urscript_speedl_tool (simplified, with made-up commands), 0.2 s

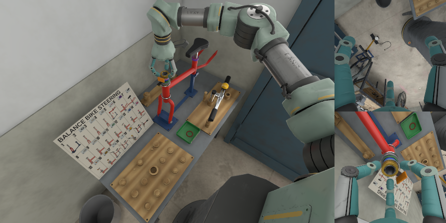R -28 518 565, 0 100 -1, -24 -1 -97, 45, tips 0 -31 147, 26 16 146, -26 15 147. L -306 303 -157, 0 100 0, 57 0 82, 142, tips 0 82 147, 71 -41 147, -71 -41 147. Base. Camera 897, -3 82 57, 100 3 0

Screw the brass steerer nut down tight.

right: speedl(in_tool([-0.001, 0.000, 0.024, 0.00, 0.00, 0.00]), a=5)
right: rq_move(174)
right: set_thumb([0.000, 0.000, 0.000])
right: set_index([0.000, 0.000, 0.000])
right: set_middle([0.000, 0.000, 0.000])
left: speedl(in_tool([0.000, 0.000, 0.000, 0.00, 0.00, 0.00]), a=5)
left: rq_move(0)
left: set_thumb([0.000, 0.000, 0.000])
left: set_index([0.000, 0.000, 0.000])
left: set_middle([0.000, 0.000, 0.000])
set_base([0.000, 0.000, 0.00])
